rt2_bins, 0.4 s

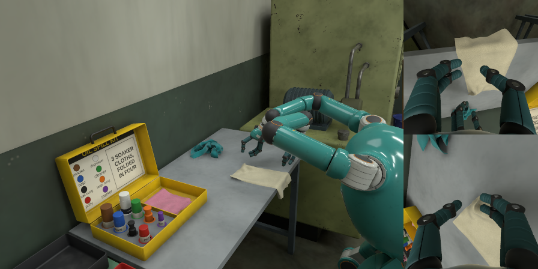R 636 -80 932, 50 17 -85, -62 -61 -49, 33, tips 0 -25 145, 12 25 146, -12 25 147. L 421 -62 925, 28 13 -95, 9 98 17, 33, tips 0 26 145, 12 -24 147, -12 -25 146. Base. Camera 0 1317 1643, 51 -78 -37, -85 -53 -6

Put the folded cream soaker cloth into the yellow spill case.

0 124 127 140 142 119 112 173 128 126 128 128 130 128 128 130 128 147 144 142 139 110 86 174 128 130 128 128 126 128 128 126 128 128 128 128
